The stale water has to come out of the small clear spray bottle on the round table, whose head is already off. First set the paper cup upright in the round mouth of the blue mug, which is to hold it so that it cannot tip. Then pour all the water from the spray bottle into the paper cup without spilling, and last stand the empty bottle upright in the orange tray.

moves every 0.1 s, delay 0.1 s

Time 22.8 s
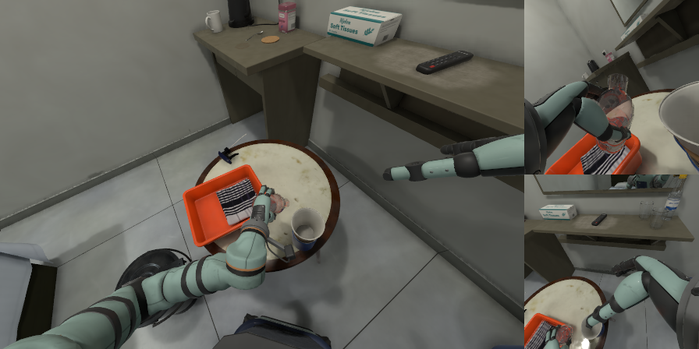C554 R540539279458571556590522538081t513490603i518589604m503590605e603493217 L497615308526583550506551414052t513494605i517429605m502428605e418615251

L504497497506499511500
L505497496508499514500
L506497496508499515500e513501508
L506496496508499515500e513500509
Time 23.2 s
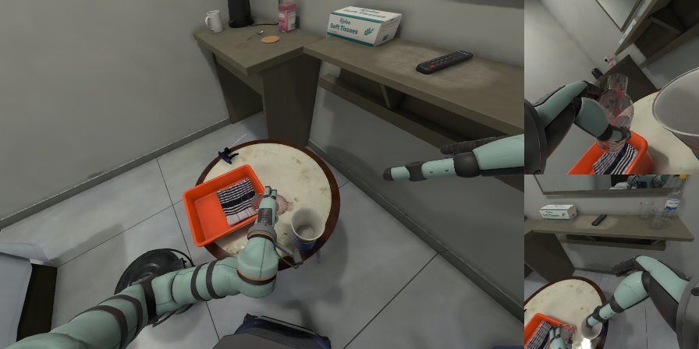C554 R540539279458571556590522538081t513490603i518589604m503590605e603493217 L499614307509580559496560420052t513494605i517429605m502428605e423616252

L506496496509499515500e514500507
L507496495509499516500e513499507
L506496496508499515500e512499508
L503496497507499514500e509498507
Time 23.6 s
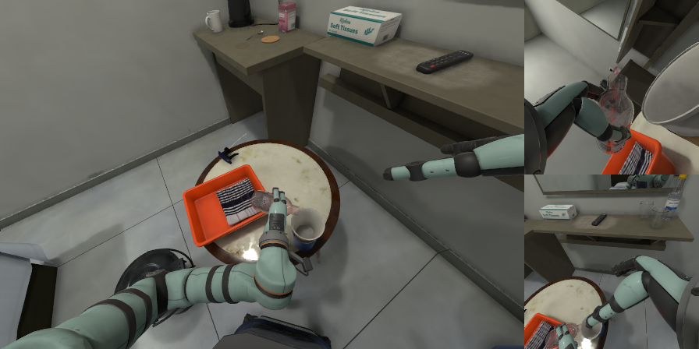C554 R540539279458571556590522538081t513490603i518589604m503590605e603493217 L501613306489571570483568428052t513494605i517429605m502428605e429616255

L502496498506500513500
L502495498505500510500t500464492i500522497m501513498
L501496498505500508500
L501496498504500507500t503462490i500525495m501516497
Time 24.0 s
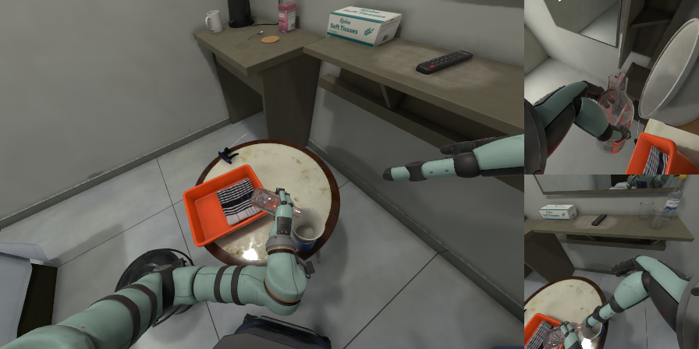C554 R540539279458571556590522538081t513490603i518589604m503590605e603493217 L502612305478562576471570435052t512493604i518429605m503428605e431615258

L501496498504500506500
L501497499504500506500
L501496499504500507500
L501496498504500507500
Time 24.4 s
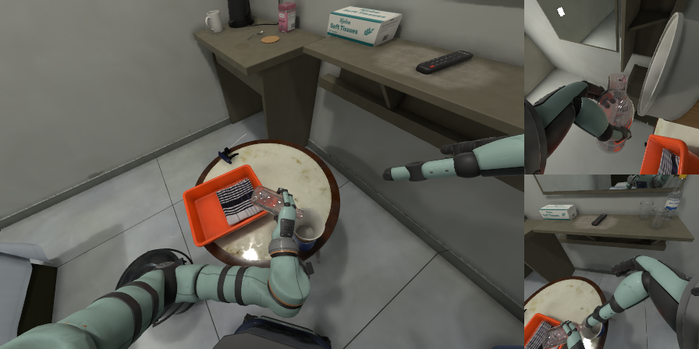C554 R540539279458571556590522538081t513490603i518589604m503590605e603493217 L502610305472554579464570439052t513494605i519430605m503428605e432614259

L501496498504500506500
L501495499504500506500
L501495499504500506500
L501496498504500507500e502496509
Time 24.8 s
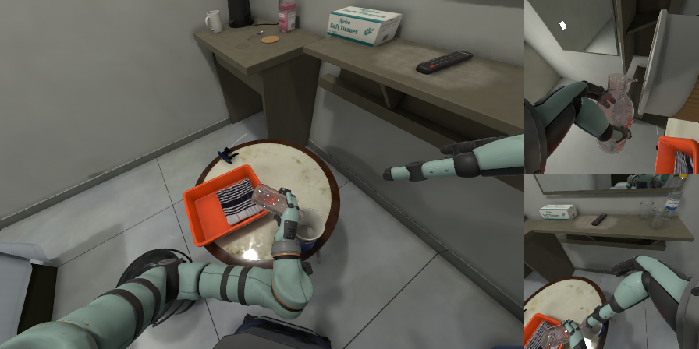C554 R540539279458571556590522538081t513490603i518589604m503590605e603493217 L503609305467546582457570443052t514494605i519430605m503428605e433614261

L501496498504500507500
L501495499503500506500
L501495499503500506500
L501496498504500507500
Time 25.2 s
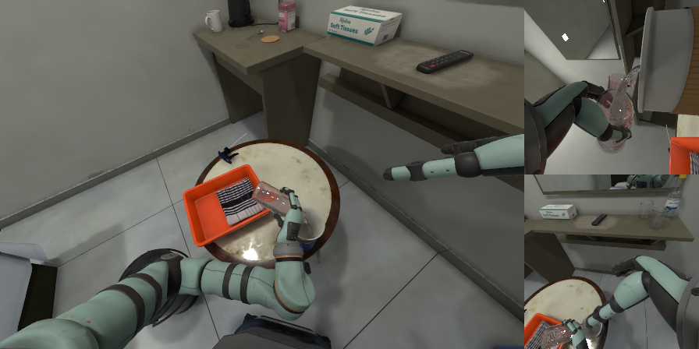C554 R540539278458571556590522538081t513490603i518589604m503590605e603493216 L503607304463538585450569447052t514494605i519430605m503428605e434612263

L501496498504500507500
L501495498504500506500
L502495498504500506500
L502496498504500507500
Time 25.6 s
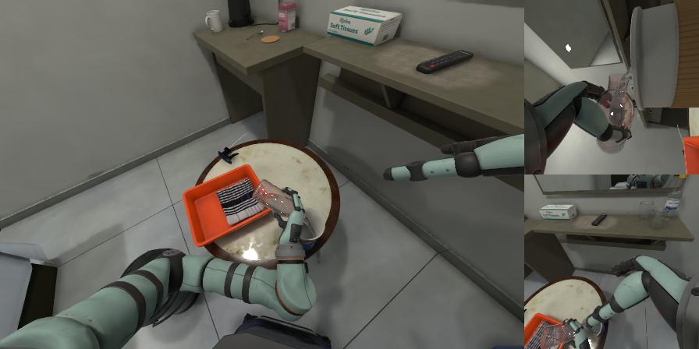C554 R540539278458571556590522538081t513490603i518589604m503590605e603493216 L504606304459529587443566451052t514494605i519430605m503428605e435611265

L502495498504500508500
L503495498505500508500
L503495497506500509500
L504494497507501511500
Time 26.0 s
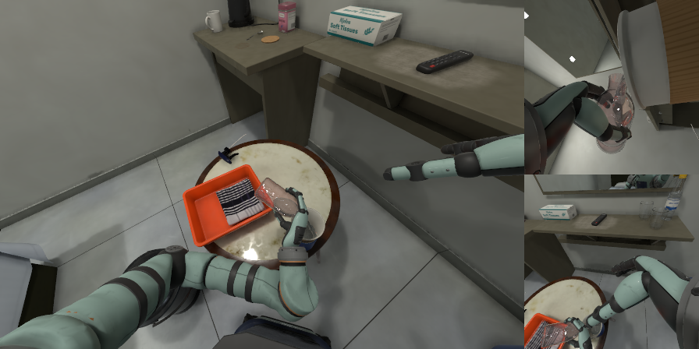C554 R540539278458571556590522538081t513490603i518589604m503590605e603493216 L505604303456516588435562456052t513494605i519430605m503428605e436610267

L505493496507501513500e505491513
L505494496508500513500e506491512
L506494496508500513500e506492510
L506494495507500513500e506493510
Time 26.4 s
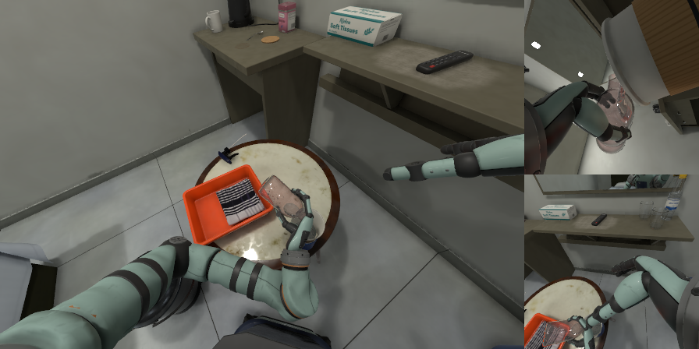C554 R540539279458571556590522538081t513490603i518589604m503590605e603493217 L508601302455496589423552464052t514494605i519430605m503428605e438606272

L505495496506500511500
L504496497505500507500
L502497498503500504500
L500498499
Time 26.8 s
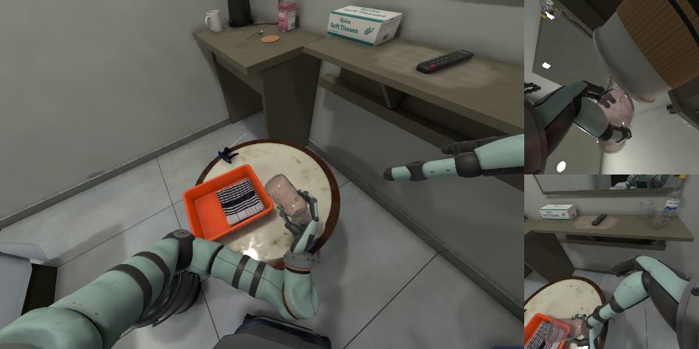C554 R540539278458571556590522538081t513490603i518589604m503590605e603493216 L510599300457484589417545467052t514494605i519430605m503428605e440604275

hold
hold
hold
hold
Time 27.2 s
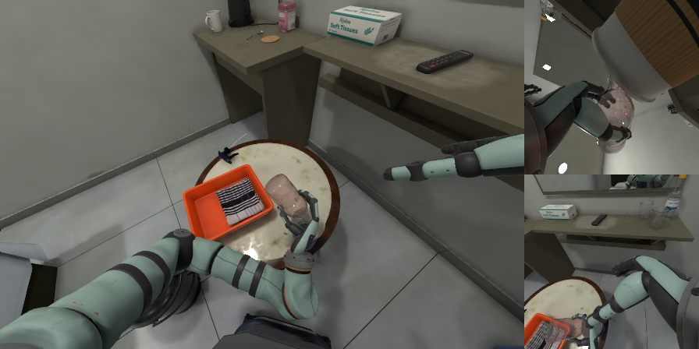C554 R540539278458571556590522538081t513490603i518589604m503590605e603493216 L510599300457484589417545467052t514494605i519430605m503428605e440604275

hold
hold
hold
L498499500499500497500
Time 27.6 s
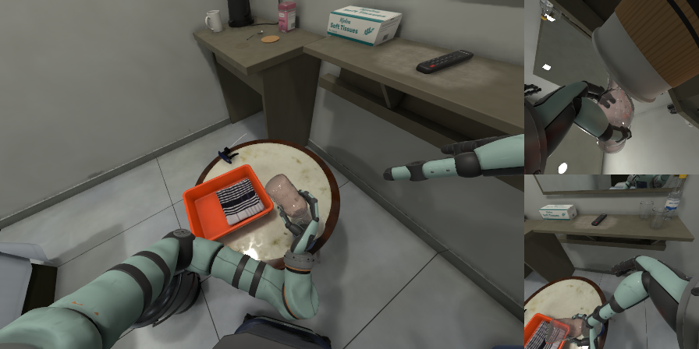C554 R540539278458571556590522538081t513490603i518589604m503590605e603493216 L510599300457484589417545467052t514494605i519430605m503428605e440604275

L497499501496500493500
L495500502494500490500
L493501503492500486500
L491502504490500482500
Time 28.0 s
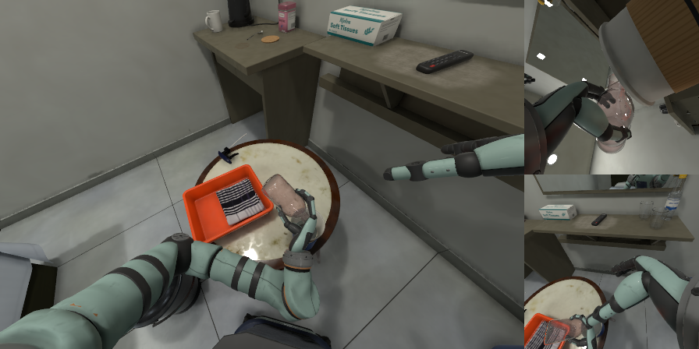C554 R540539278458571556590522538081t513490603i518589604m503590605e603493216 L508601302455499589424554463052t514494605i519430605m503428605e438607272

L490502505488500479500e493508488
L490502505486500477500e493508487
L491502504486500476500e493509485
L492501503486500475500e494509485
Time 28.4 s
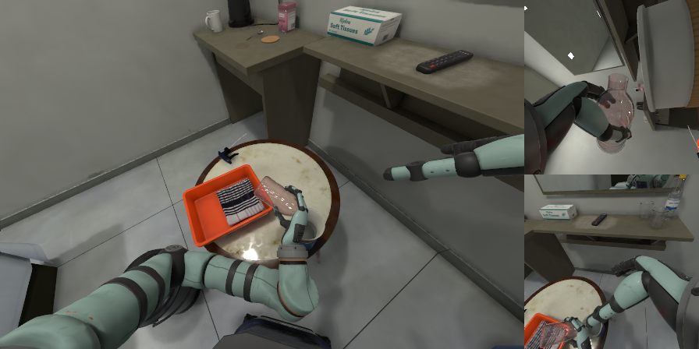C554 R540539279458571556590522538081t513490603i518589604m503590605e603493217 L504603304461533586446567450052t514494605i519430605m503428605e435611265

L492501503486500475500e494508485
L488501504486499475500e490507484
L482502505487498475500e485506484
L472503507489497475500e474504483
